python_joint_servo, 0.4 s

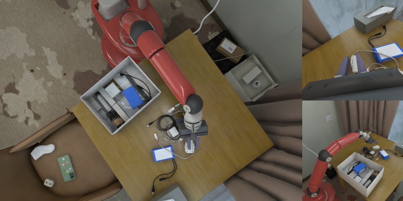R joints 16 27 18 65 142 -45 39, 761 -129 90, 70 -35 -62, -45 -89 0, 22. Torso joints 185. Camera 549 -211 1050, -6 5 -100, 57 82 1
arm.servo_j([0.284, 0.465, 0.314, 1.133, 2.480, -0.782, 0.687])
arm.gripper.move(0.022)
torso.move(0.185)

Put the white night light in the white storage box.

arm.servo_j([0.183, 0.451, 0.234, 1.152, 2.384, -0.864, 0.887])
arm.gripper.move(0.063)
